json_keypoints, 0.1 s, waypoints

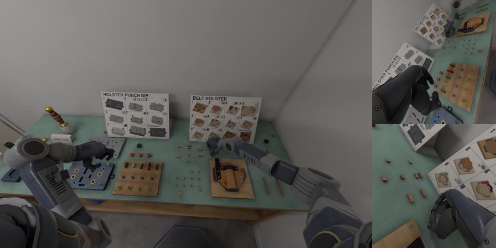R 576 -129 12, 0 0 -100, 84 54 0, 3, tips 18 33 106, 19 58 109, 6 43 65, -10 41 58, -22 41 53. L 359 356 233, 0 0 -100, -78 63 0, 10, tips 17 -29 107, 18 -65 108, 6 -44 74, -10 -40 66, -22 -39 59. Base. Head 3 48. Camera 112 4 769, 67 3 -74, 5 -100 0
{"right": {"points": [575.6, -129.5, 131.7, 566.1, -135.3, 11.7, 585.1, -123.0, 11.8], "thumb": [18.3, 33.2, 106.4], "index": [18.7, 58.2, 108.5], "middle": [6.4, 43.5, 64.9], "ring": [-10.2, 40.9, 58.4], "little": [-21.5, 40.7, 53.1]}, "left": {"points": [358.4, 355.2, 352.8, 346.9, 365.1, 232.8, 370.5, 346.1, 232.8], "thumb": [17.3, -28.8, 106.5], "index": [17.8, -64.8, 108.0], "middle": [6.3, -43.5, 74.2], "ring": [-10.1, -40.1, 66.0], "little": [-21.6, -39.2, 59.2]}, "base": [0.0, 0.0, 0.000], "head": [0.052, 0.838]}

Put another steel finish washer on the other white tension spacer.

{"right": {"points": [575.6, -129.5, 189.7, 566.7, -134.9, 69.7, 584.6, -123.4, 69.8], "thumb": [17.5, 34.2, 105.4], "index": [19.2, 55.2, 106.3], "middle": [6.4, 44.4, 66.2], "ring": [-9.5, 40.3, 58.6], "little": [-20.8, 40.5, 53.4]}, "left": {"points": [357.9, 354.6, 353.2, 346.4, 364.5, 233.1, 370.2, 345.4, 233.2], "thumb": [17.3, -28.7, 106.5], "index": [17.8, -64.7, 107.9], "middle": [5.8, -43.8, 72.7], "ring": [-10.4, -40.5, 65.4], "little": [-21.2, -38.8, 58.9]}, "base": [-0.2, -0.6, 0.000], "head": [0.054, 0.838]}
